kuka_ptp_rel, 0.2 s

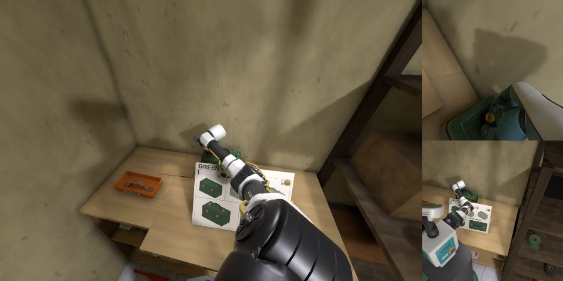R joints 25 45 58 28 -55 20, 477 -664 942, 0 0 -100, 78 -63 0, 13, tips 16 27 124, 16 65 125, 7 44 66, -10 40 59, -22 41 54. Torso joints 451. Base. Head -54 37. Camera 41 -79 1568, 47 -65 -60, -81 -58 0

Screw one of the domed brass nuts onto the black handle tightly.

PTP_REL {A1 -0.01, A2 0.03, A3 -0.02, A4 0.06, A5 0.03, A6 -0.02}
GRIP(12.9)
SET_index({index_x -1.0, index_y 0.7, index_z -0.1})
SET_middle({middle_x 0.0, middle_y 0.0, middle_z 2.2})
SET_ring({ring_x 0.1, ring_y 0.1, ring_z 2.3})
SET_little({little_x -0.3, little_y -0.3, little_z 2.9})
